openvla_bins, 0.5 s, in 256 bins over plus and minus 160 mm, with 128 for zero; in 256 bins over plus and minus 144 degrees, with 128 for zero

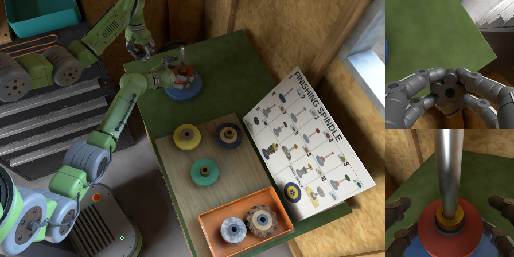R -37 -220 1200, 62 -31 72, 69 66 -32, 93, tips 18 -54 147, 18 55 146, -18 45 147, -18 -44 147. L -204 -299 1257, -2 44 90, -95 -29 12, 10, tips 18 13 146, 18 -13 146, -18 -22 147, -18 23 146. Base. Camera 1073, 2 -44 -90

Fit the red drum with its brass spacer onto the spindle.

128 132 135 128 128 128 188 128 128 128 128 128 128 128 128 128 128 128 128 128 128 128 128 128 128 0 128 128 128 128 128 128 128 128 128 128 128 128 128 128 128
